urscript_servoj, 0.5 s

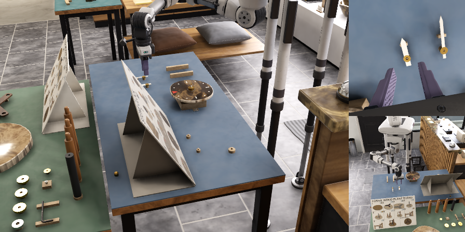R joints 37 99 -93 107 -82 85 54, 701 142 86, 0 0 -100, 27 -96 0, 37. Torso joints 640. Base. Camera 501 1720 834, 4 -85 -53, -100 -3 -3
servoj([0.6395, 1.7317, -1.6155, 1.8725, -1.4273, 1.4819, 0.9468])
rq_move(169)
set_torso([0.640])
set_base([0.000, 0.000, 0.0000])

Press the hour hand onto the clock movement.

servoj([0.6320, 1.6851, -1.6829, 1.8788, -1.4926, 1.4307, 0.9587])
set_base([0.000, 0.000, -0.0001])
